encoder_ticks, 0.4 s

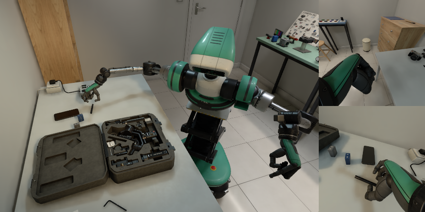R joints -46 56 77 94 78 -57 33, 382 -701 787, 30 22 -93, 57 -82 -1, 23, tips 16 21 106, 17 73 108, 6 44 75, -9 40 66, -21 39 59. L joints 77 75 -29 110 60 -79 88, 623 375 981, 47 -39 -79, -64 -77 0, 0, tips 21 -44 80, 17 -48 124, 6 -44 74, -10 -41 66, -22 -39 59. Torso joints 94. Base. Camera 1235 215 1615, -73 -35 -58, -45 89 2
1530,2687,2923,3112,2933,1404,2422,23,16,21,106,17,73,108,6,44,75,-9,40,66,-21,39,59,2930,2899,1716,3295,2732,1145,3053,0,21,-44,80,17,-48,124,6,-44,74,-10,-41,66,-22,-39,59,94,0,0,2048

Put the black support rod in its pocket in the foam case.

1537,2707,2837,3090,2910,1480,2447,21,16,24,106,17,70,108,6,43,74,-9,40,66,-21,39,59,2925,2901,1715,3295,2732,1149,3055,0,21,-44,80,17,-48,124,6,-44,74,-10,-41,67,-22,-39,59,96,0,0,2048
